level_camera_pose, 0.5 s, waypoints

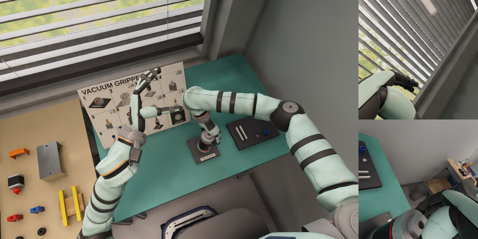R 154 800 327, 0 100 0, 70 0 -71, 49, tips 12 6 105, 18 68 105, 3 68 105. L -10 414 279, 86 -12 49, 50 31 -81, 81, tips 13 10 103, 18 -89 104, 3 -89 105. Base. Camera 953, 4 90 44, 100 -4 0
R538700332500600500570500429049t500500500i500500500m500500500 L497603320586488549550531419081t500500500i500500500m500500500 B500500500

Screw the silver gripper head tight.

R538700331500600500478500403035t501514499i499491499m500493499 L497603320586488549550532420081
